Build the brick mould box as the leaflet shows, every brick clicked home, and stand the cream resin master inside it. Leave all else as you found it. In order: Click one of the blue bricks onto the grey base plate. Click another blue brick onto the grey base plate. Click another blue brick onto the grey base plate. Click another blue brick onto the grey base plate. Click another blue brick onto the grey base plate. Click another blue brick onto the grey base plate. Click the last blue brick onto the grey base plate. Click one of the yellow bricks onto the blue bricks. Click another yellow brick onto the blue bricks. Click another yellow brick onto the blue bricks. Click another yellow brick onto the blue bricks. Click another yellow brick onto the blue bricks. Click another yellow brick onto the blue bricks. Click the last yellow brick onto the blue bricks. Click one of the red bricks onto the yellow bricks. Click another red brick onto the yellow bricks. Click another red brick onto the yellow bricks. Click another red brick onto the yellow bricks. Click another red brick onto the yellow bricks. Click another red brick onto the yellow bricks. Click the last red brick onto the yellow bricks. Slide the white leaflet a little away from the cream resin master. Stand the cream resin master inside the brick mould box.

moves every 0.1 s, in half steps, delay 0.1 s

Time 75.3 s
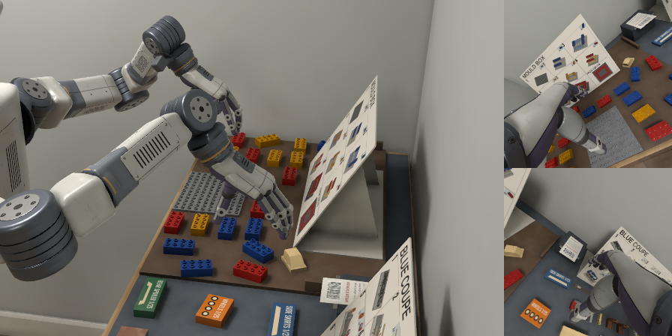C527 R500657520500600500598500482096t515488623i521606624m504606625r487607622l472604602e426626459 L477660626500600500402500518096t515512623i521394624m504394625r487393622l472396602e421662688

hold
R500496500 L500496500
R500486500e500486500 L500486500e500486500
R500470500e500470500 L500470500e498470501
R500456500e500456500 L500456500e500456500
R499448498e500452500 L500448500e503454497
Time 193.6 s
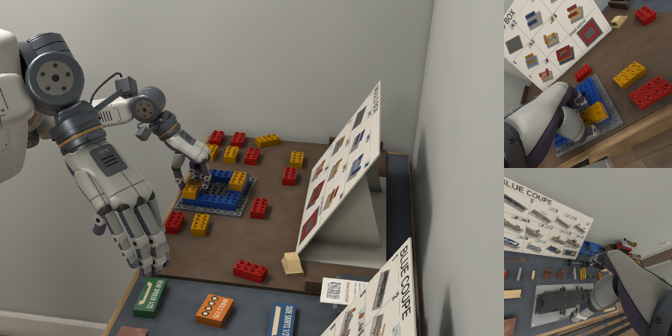C527 R459624451500600500577500436096t515488623i521606624m504606625r487607622l472604602e364591435 L467701633501600501402501519021t515478624i515429625m506455563r490457556l478458551e364670648

L506466549i500498500m500500506r500501504l501503504
L510478577t500502500m500500506l501502504e513494513
L514484594m500500505r500502504l500500502e518508503
L513490600l500500502e522500511
L514492604m500500502l500500502e527500512
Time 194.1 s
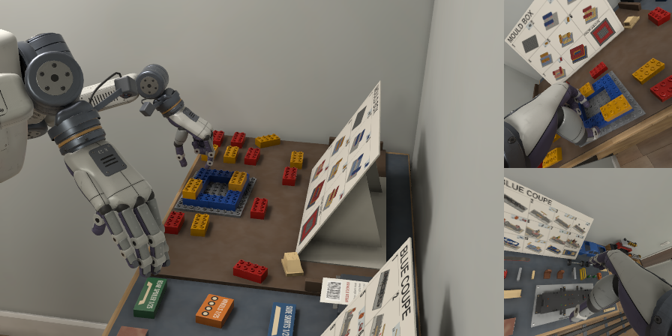C527 R459624451500600500577500436096t515488623i521606624m504606625r487607622l472604602e364591435 L469692647501600501402501519027t515483624i515424625m506456572r490459562l479461557e367667652

L514496604r500500502e536506510
L514500604500500500500l501500502e537502514
L516508603r500499501
L513512602
L512520598500498500500
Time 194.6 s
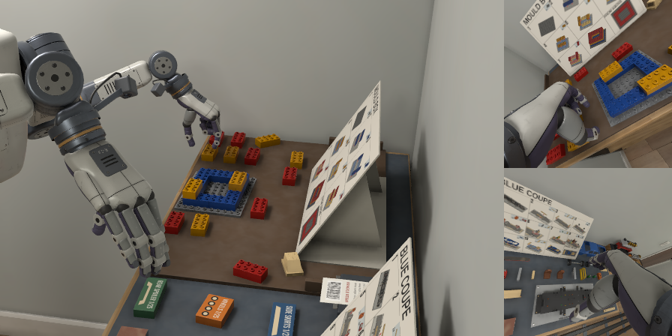C527 R459624451500600500577500436096t515488623i521606624m504606625r487607622l472604602e364591435 L472691674501600500402500520028t515483624i515424625m506456574r490460566l479461559e375667657

L511526591
L510526574
L509522557
L505522532501500502500
L502522512
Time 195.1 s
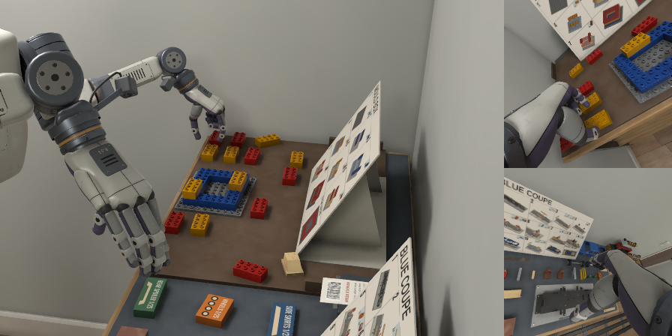C527 R459624451500600500577500436096t515488623i521606624m504606625r487607622l472604602e364591435 L474697695500600500402500519028t515483624i515424625m506456574r490460566l479461559e382664662

L500516500
L499506498
hold
hold
hold
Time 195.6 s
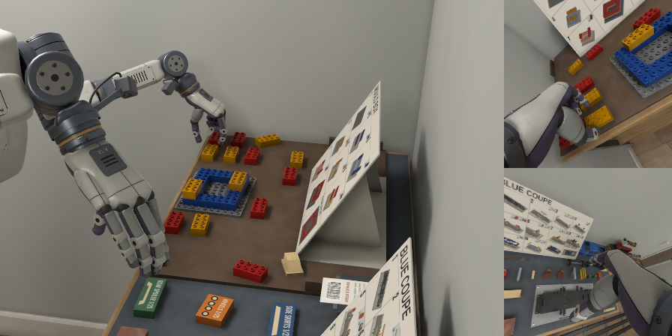C527 R459624451500600500577500436096t515488623i521606624m504606625r487607622l472604602e364591435 L474700696500600500402500519028t515483624i515424625m506456574r490460566l479461559e383664661

L500514500
L500528500
L500534500
L502532499t500494500i500505500
L502522499t500490500
L500512500t500496500i500505500
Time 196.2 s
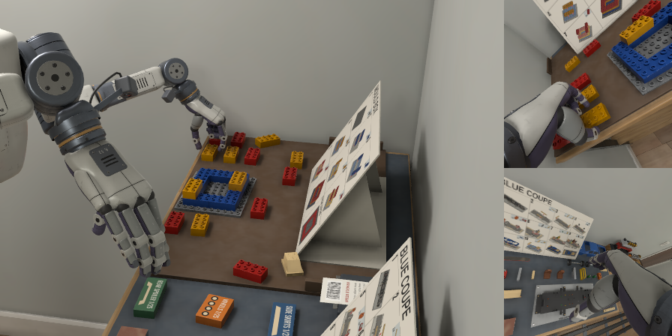C527 R459624451500600500577500436096t515488623i521606624m504606625r487607622l472604602e364591435 L474706696500600500402500519026t515482624i515425625m506456574r490460566l479461559e384666660

Lt500497500i500505500
Li500502500
Lt501492498i501508498m500500499r500500499l500500499
Lt502478494i503521494m500500497r500500497l500500498
Lt504467488i505532487l500500497
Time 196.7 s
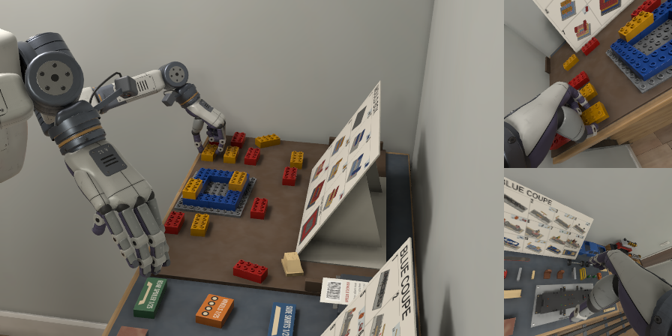C527 R459624451500600500577500436096t515488623i521606624m504606625r487607622l472604602e364591435 L474707696500600500402500519017t515476624i515431625m507456574r490460566l479461559e384667660

Lt504466487i506533486m500500497r500500497
Lm500500497r500500497l501499497
L500494500t504468488i504531487m500500497r500500497
L500466500t503471489i505528489m500500497r500500497l501499498
L499438496t502475492i504524492m500500497r500500497l500500498
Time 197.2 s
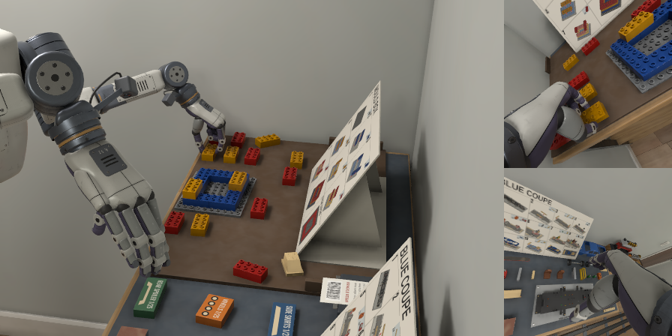C527 R459624451500600500577500436096t515488623i521606624m504606625r487607622l472604602e364591435 L474707696500600500402500519013t515473624i515433625m507456569r490460561l479460555e384667660

L497432474t502480494i503519494m500500497l500500498
L493446447t502484496i503516496m500500497r500499497l500500498
L492454419t501487497i502513497m500500497l500499498
L491456399499502498500t501489497i502511497
L488470389m500499498r499499499
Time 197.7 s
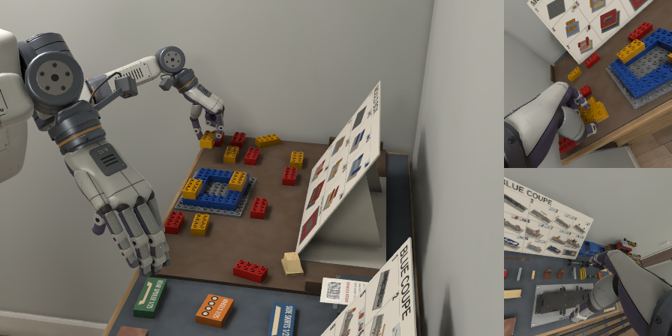C527 R459624451500600500577500436096t515488623i521606624m504606625r487607622l472604602e364591435 L474693687500600501402500519014t515474624i515432625m507456564r491459557l479460552e379664660

L487490390498502501500i502512497l500499499
L488504389t501484496i502516496r499498499
L490510395t502478493i503522493
L492510414t502476493i503523492
L494512435499502498500
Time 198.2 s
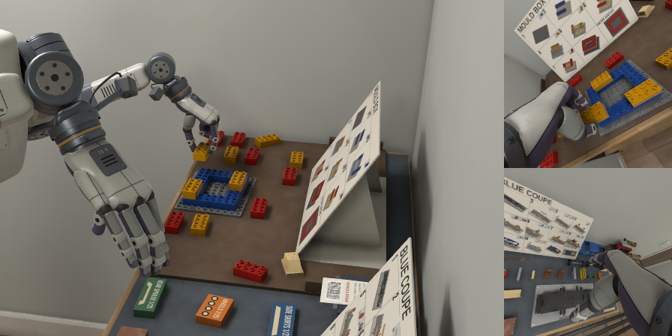C527 R459624451500600500577500436096t515488623i521606624m504606625r487607622l472604602e364591435 L471690659500600500402500520015t515474624i516433625m507455563r490457556l478458551e372668654

L497518464t502478493i503522493
L497522487t502479494i503520494
L500516500498500501500t502481495i503518495
Lt502483495i503517495e503506495
Lt501485496i502515496
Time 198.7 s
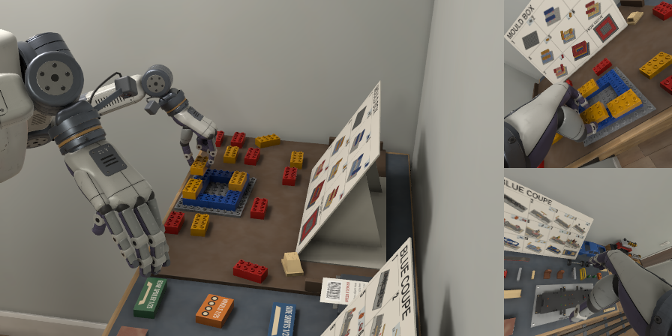C527 R459624451500600500577500436096t515488623i521606624m504606625r487607622l472604602e364591435 L470694650501600500402501521014t515473624i515433625m507455563r490457556l478458551e370671650

Lt501487497i501514496
hold
L498502501i502513497
L497508503500498500500t501487497
L494516502i502512497
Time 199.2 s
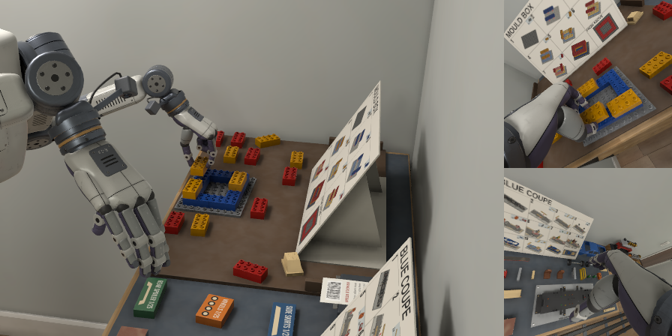C527 R459624451500600500577500436096t515488623i521606624m504606625r487607622l472604602e364591435 L470694650500600500402500521015t515474624i515433625m507455563r490457556l478458551e370672650

L496520498t501488497
L499522496t501489497i501511497
L499522493
L502518493
L509510495t501486497i502513497
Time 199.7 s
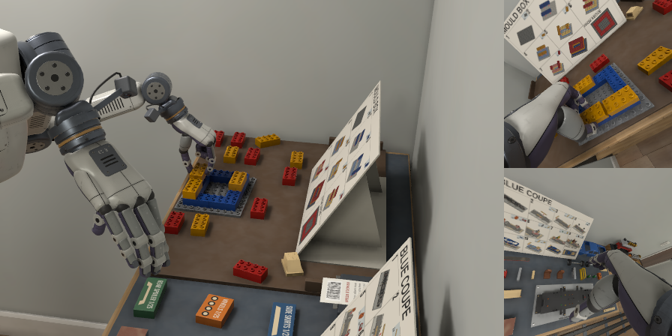C527 R459624451500600500577500436096t515488623i521606624m504606625r487607622l472604602e364591435 L470699649500600500402500520015t515474624i515433625m507455563r490457556l478458551e369673647

L509504498t502484496i503515496
L499506498t502481495i503516495
L493508501t503472491i504525491m500500501l500500501
L496512501t504464486i505532486
L498520501i506534485
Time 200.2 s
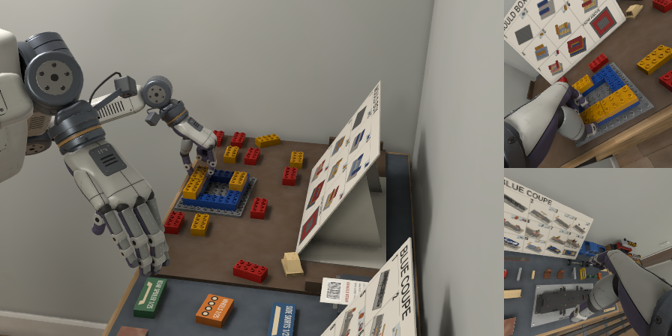C527 R459624451500600500577500436096t515488623i521606624m504606625r487607622l472604602e364591435 L470700649501600500402501520014t515473624i515433625m507455563r490457556l478458551e369674647

L498532501
L498536501m500500499l501500500
L500534503
hold
hold
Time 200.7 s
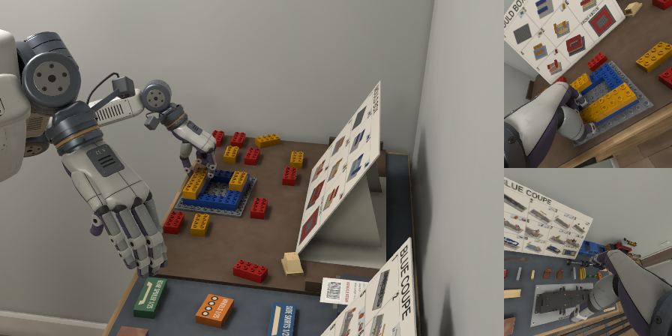C527 R459624451500600500577500436096t515488623i521606624m504606625r487607622l472604602e364591435 L470702649501600500402501520013t514473624i515433625m507455563r490457556l478458551e369675646

L500516503t504473490i505526490
L500512503t501491498i501509498
L500506503t500501500i500499500
L498496501t499503500i498497500
L498472501t499505500i499496500
L501448504t500510500i500492500m500501505r500502503l501502502
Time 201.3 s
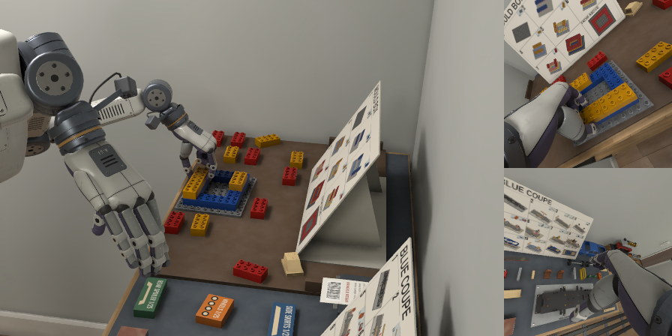C527 R459624451500600500577500436096t515488623i521606624m504606625r487607622l472604602e364591435 L470702649500600499402500520017t514475624i515430625m507455562r490457556l478458551e369674646

L509448521502498499500t500508500i500492500m500502507r500502506l500501503
L518464542t501505500i501496500m500502508r500501505l501502505
L528480564500498500500t501501500m500500506r500500503l500501503
L536488577m500499505r500500502l501502503
L539492587500498500500i500501500r500500502l501501503
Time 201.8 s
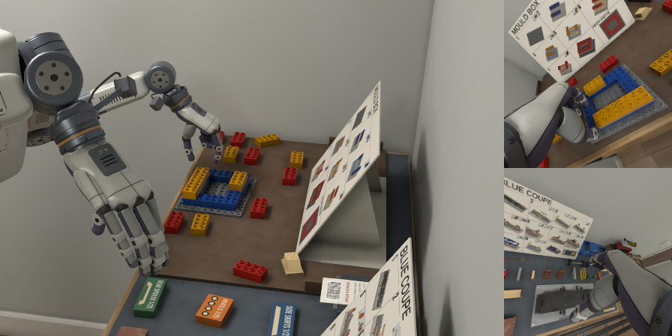C527 R459624451500600500577500436096t515488623i521606624m504606625r487607622l472604602e364591435 L473693657501600500402501519028t515483624i515423625m507457571r490459561l479460556e373670653

L539496587500496500500r500500502e548486528
L538502590r500500502l500500502e550488524
L539510587502496499500r500500502
L536518584l500500501
L534524575501496502500r500501501
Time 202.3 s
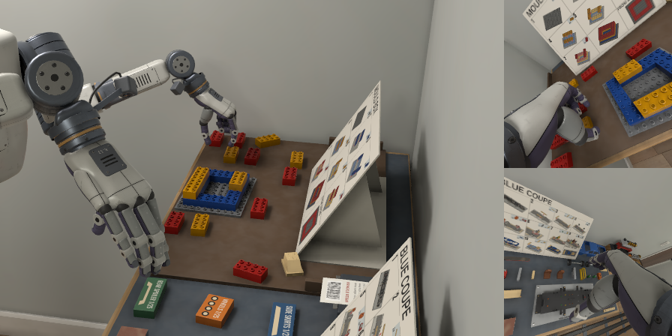C527 R459624451500600500577500436096t515488623i521606624m504606625r487607622l472604602e364591435 L483692679500600500401500516028t515483624i515424625m507456574r490459565l479461559e385666660

L528522564r500501501
L523520548
L511520527
L505522509
L500516500
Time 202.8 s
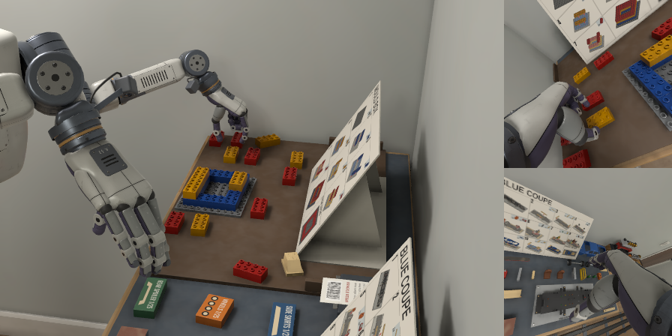C527 R459624451500600500577500436096t515488623i521606624m504606625r487607622l472604602e364591435 L489698694499600500401500515028t515483624i515424625m507456574r490460566l479461559e394663664

L499508498
hold
hold
hold
L500512500
L500526500500498497500
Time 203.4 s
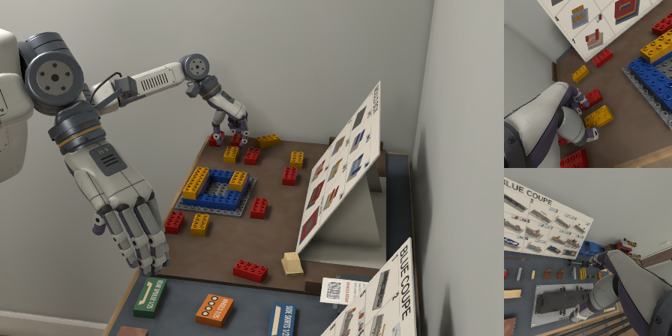C527 R459624451500600500577500436096t515488623i521606624m504606625r487607622l472604602e364591435 L489700694500600500401500515028t515483624i515424625m507456574r490460566l479461559e394664663

L502534499
L502532499500500500500t500494500i500505500
L500522500t500497500i500503500
L498512501t501485498i501514498m500500498r500499498l500499499
L500504500t500497500i500504500m499500500r500499500l500499500
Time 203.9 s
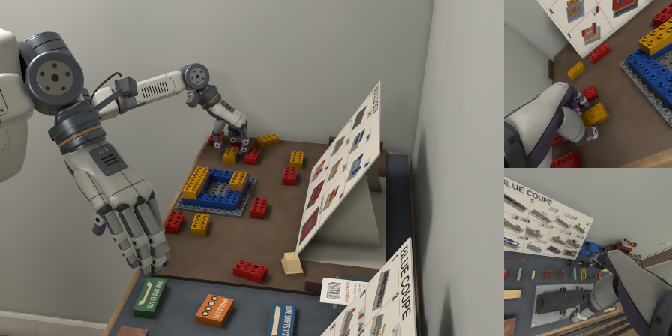C527 R459624451500600500577500436096t515488623i521606624m504606625r487607622l472604602e364591435 L489707693500600500401500514023t515480624i515427625m507456574r490460566l479461559e394667661

L500502500t500498500i500503500
Lt500495499i500506499
Lt502480494i503520494m500500498r500500498l501500498
Lt503468488i505531487m500500497r500500497
Lt503468488i505531487
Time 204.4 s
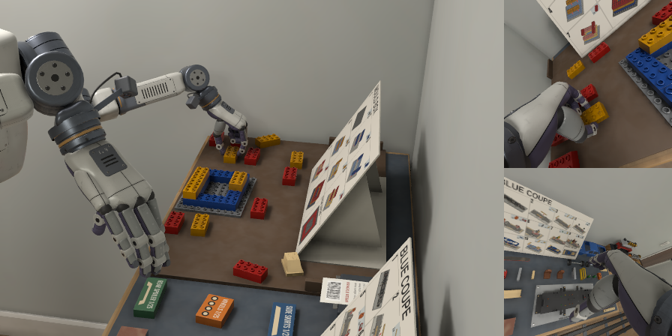C527 R459624451500600500577500436096t515488623i521606624m504606625r487607622l472604602e364591435 L489707694500600500401500514014t516474623i516433625m506456572r490459565l479460558e394667661

Lt503467487i505532486m500500497r500500497l501500498
L500494500m500500497r500500497l501500498
L500466500t503468488i505531487m500500497l500500498
L499438496t503470489i504529488m500500497r500500497l500500498
L500434474t504473491i502527490m500500497l500500498
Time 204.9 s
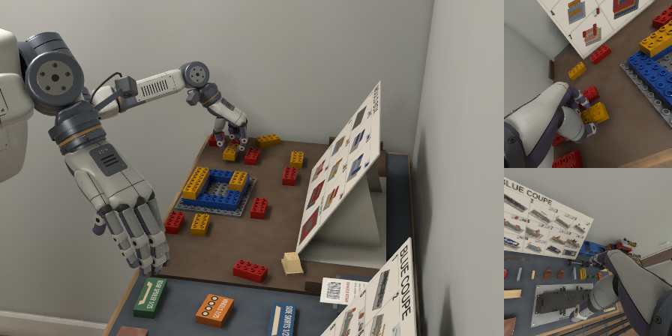C527 R459624451500600500577500436096t515488623i521606624m504606625r487607622l472604602e364591435 L489703693500600500401500514013t514473623i518433625m506456568r490459561l479460555e394666662

L500448446t505475492i501525491m500500497r500499497l500499498
L500456420500502500500t505478493i504521493m500500497r500499497l500499498
L499456403500504500500t503481495i503518495l500499498
L499466393t501484496i502515496m500499498r500499498
L501478389498504501500t501485496l500499499
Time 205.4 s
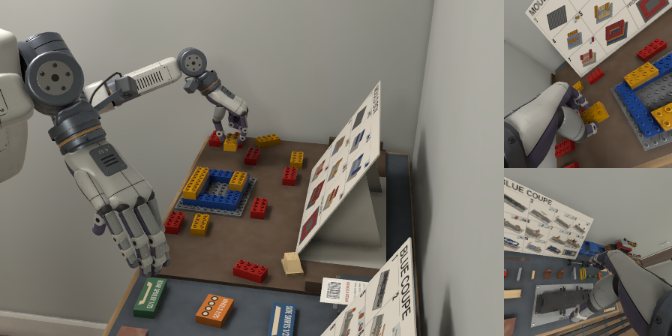C527 R459624451500600500577500436096t515488623i521606624m504606625r487607622l472604602e364591435 L489690676501600501401500516014t516474624i515433625m506456564r490459557l478459552e391665662

L499492390498504501500i502515496r499499499
L501498392r499499499
L501502389499504498500t501483496i503517495
L501506389t501482495i503518494
L500510395498504501500t501480495i503521494
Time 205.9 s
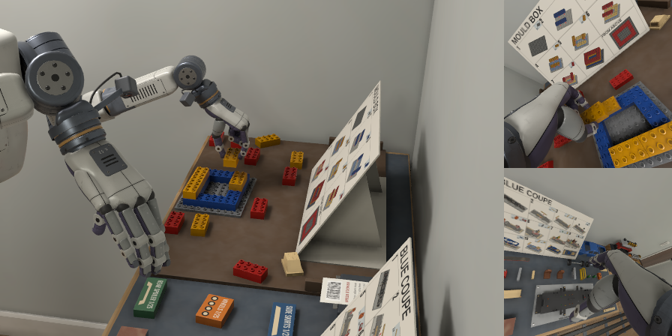C527 R459624451500600500577500436096t515488623i521606624m504606625r487607622l472604602e364591435 L490688648501600501402501519015t516474624i515433625m506455563r490457556l478458551e390669659

L501512405t501480494
L502512422500502500500t501479494
L500512439499502498500t501480494
L500516464t501482495i503517494
L500520487t501485496i503515495
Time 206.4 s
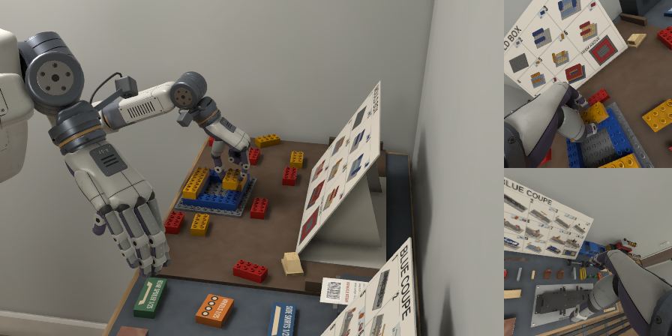C527 R459624451500600500577500436096t515488623i521606624m504606625r487607622l472604602e364591435 L490691627501600500402501520014t515474624i515433625m506455563r489457556l478458551e393673655

L500516500t500487497i502514496
Lt500486496
Lt501482495i503518495
hold
hold
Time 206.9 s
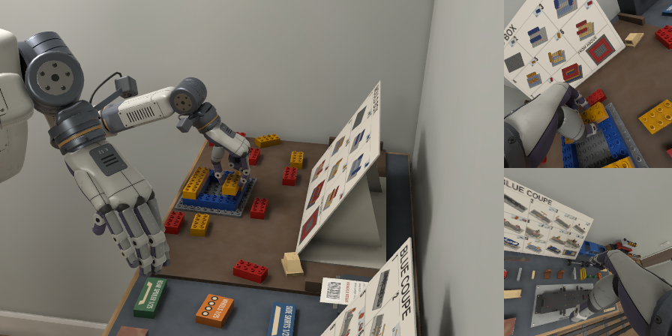C527 R459624451500600500577500436096t515488623i521606624m504606625r487607622l472604602e364591435 L490694627501600500402501521015t515474624i515433625m506455563r489457556l478458551e393674654

L498508501500502500500
L497514503498502501500
L498520504
L499522506
L501524507
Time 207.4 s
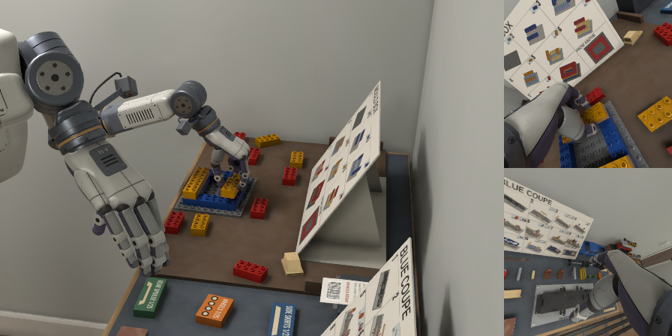C527 R459624451500600500577500436096t515488623i521606624m504606625r487607622l472604602e364591435 L490697627500600499402500521015t515474624i516433625m506455563r489457556l478458551e391674654

L502522506
L510514502
L514506499
L507508502
L497508505t502477493i502519493
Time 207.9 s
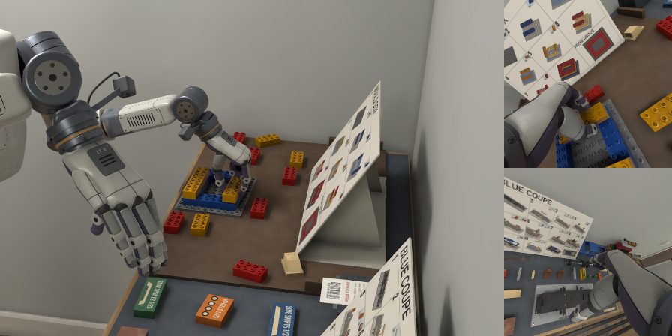C527 R459624451500600500577500436096t515488623i521606624m504606625r487607622l472604602e364591435 L491700628500600499402500521015t516475624i516434625m506455563r489457556l478458551e391675653

L495512504t503466487i504529487m500500501r500500501
L497518500t503464486i505532485
L500528500i505533485
L500538500m500500499r500499499
L500538503
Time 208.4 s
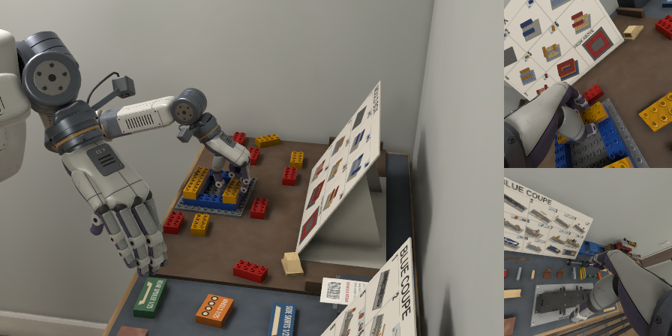C527 R459624451500600500577500436096t515488623i521606624m504606625r487607622l472604602e364591435 L491701628502600499402502522014t515474624i515434625m506455563r490457557l478458551e390675653

hold
hold
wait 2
L500522500t501482495i502518495
L500512500t500501500i500501500
L501506502t500502500i500498500
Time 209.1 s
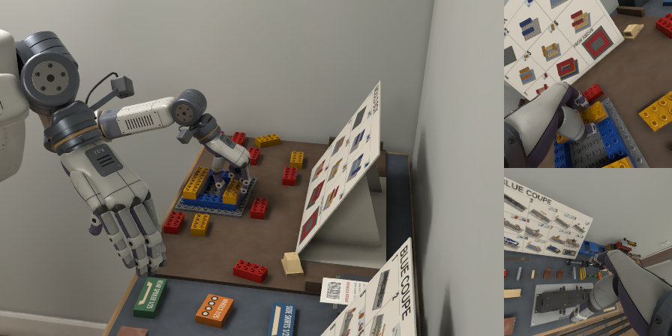C527 R458624451500600500577500436096t515488623i521606624m504606625r487607622l472604602e364591435 L491701628501600499402501521014t515473624i516433625m506455562r490457556l478458551e390676652

L500496503t500504500i500496500
L498476501t500508500i500492500m500501503r500501502l500501501
L503456503t500508500i500491500m500502507r500502505l500500503
L515456519t500505500i500495500m500502508r500501504l500501503
L530470540m500501507r500502506l501502506
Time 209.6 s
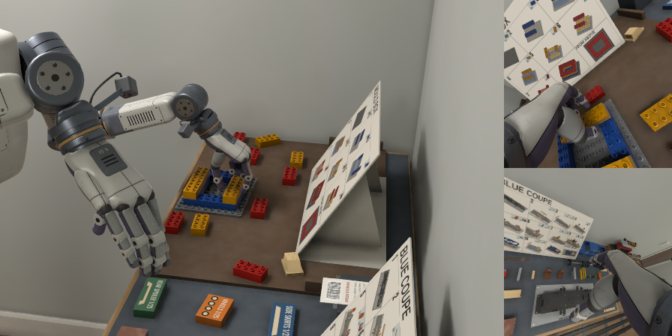C527 R459624451500600500577500436096t515488623i521606624m504606625r487607622l472604602e364591435 L491697629500600499402500521025t515481624i515425625m506456565r490458558l478459552e392674654

L546480563500498500500m500499505r500501505
L556486576500496500500
L561488582500496500500m500499502r500500502l500500502
L562490586502496499500r500500502
L562494586502496499500m500500501
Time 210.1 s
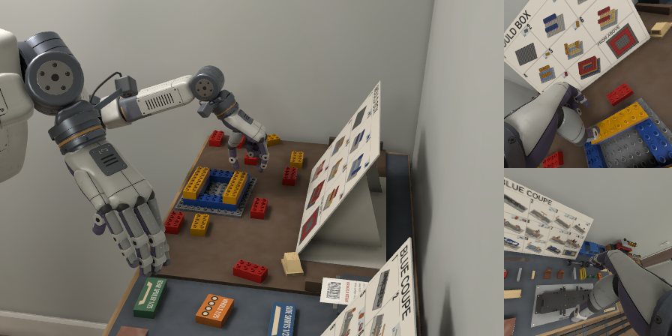C527 R459624451500600500577500436096t515488623i521606624m504606625r487607622l472604602e364591435 L502692644500600499402500520028t515483624i515424625m506456573r490459564l478461558e401669659

L560498585503496500500l501500501
L563504585501496502500
L563510585500496500500
L562514584502496499500
L560516585502496499500
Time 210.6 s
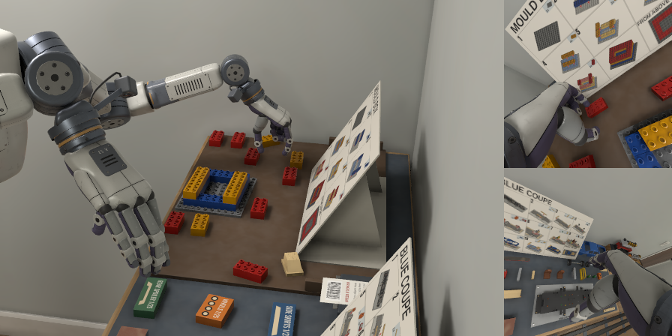C527 R459624451500600500577500436096t515488623i521606624m504606625r487607622l472604602e364591435 L517692666499600499401499517028t515483624i515424625m506456574r490459566l479461560e416663663

L558520582502496499500
L553522573502496499500
L546520561
L535516547503498500500
L520520528503498500500
